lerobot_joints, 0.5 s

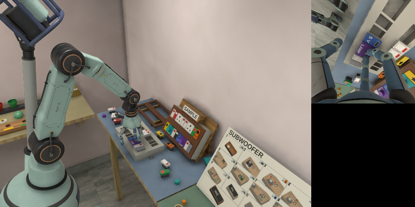R joints -13 7 123 -4 39 8, 356 83 872, 1 0 -100, 99 12 1, 49, tips 0 -62 146, 10 13 147, -11 16 148. Torso joints 177. Base. Camera 60 -991 1735, 31 80 -51, 93 -38 -2
{"j1.pos": -12.5, "j2.pos": 7.3, "j3.pos": 122.7, "j4.pos": -3.5, "j5.pos": 38.8, "j6.pos": 8.3, "grip.pos": 35, "thumb_x.pos": 0.0, "thumb_y.pos": -61.9, "thumb_z.pos": 146.4, "index_x.pos": 9.8, "index_y.pos": 12.8, "index_z.pos": 147.3, "middle_x.pos": -11.5, "middle_y.pos": 15.9, "middle_z.pos": 147.8, "t1.pos": 177.1, "forward.pos": 0.0, "left.pos": 0.0, "turn_left.pos": 0.0}

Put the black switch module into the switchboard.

{"j1.pos": -12.8, "j2.pos": 4.8, "j3.pos": 123.2, "j4.pos": -3.4, "j5.pos": 41.1, "j6.pos": 8.0, "grip.pos": 34, "thumb_x.pos": 0.0, "thumb_y.pos": -61.8, "thumb_z.pos": 146.4, "index_x.pos": 15.2, "index_y.pos": 9.1, "index_z.pos": 146.0, "middle_x.pos": -15.0, "middle_y.pos": 8.5, "middle_z.pos": 146.4, "t1.pos": 177.5, "forward.pos": -0.1, "left.pos": -0.1, "turn_left.pos": 0.0}
